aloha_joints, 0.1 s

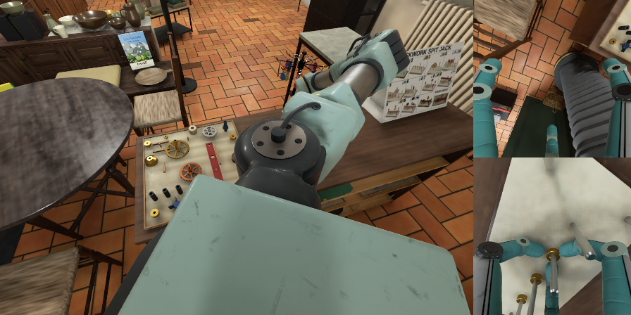R joints 82 116 -131 76 -84 52 -12, 9 -731 22, 0 -1 -100, -62 79 0, 24, tips 0 -20 132, 17 9 132, -17 9 131. L joints 112 20 -93 91 -107 115 -57, 488 56 375, 0 0 -100, 0 -100 0, 142, tips 0 82 147, 71 -41 147, -71 -41 147. Torso joints 385. Base. Head -71 53. Camera 48 -73 652, 19 -57 -80, -95 -33 0
[1.958, 0.342, -1.628, 1.580, -1.874, 2.012, -0.998, 1.00, 0.000, 0.082, 0.147, 0.071, -0.041, 0.147, -0.071, -0.041, 0.147, 1.427, 2.027, -2.287, 1.327, -1.466, 0.904, -0.201, 0.17, 0.000, -0.020, 0.132, 0.017, 0.009, 0.132, -0.017, 0.009, 0.131, 0.385, 0.000, 0.000, 0.000, -1.239, 0.925]

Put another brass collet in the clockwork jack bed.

[1.958, 0.342, -1.627, 1.580, -1.874, 2.013, -0.998, 1.00, 0.000, 0.082, 0.147, 0.071, -0.041, 0.147, -0.071, -0.041, 0.147, 1.430, 2.026, -2.292, 1.323, -1.463, 0.903, -0.204, 0.23, 0.000, -0.024, 0.132, 0.021, 0.012, 0.133, -0.021, 0.013, 0.132, 0.385, 0.000, 0.000, 0.000, -1.239, 0.925]
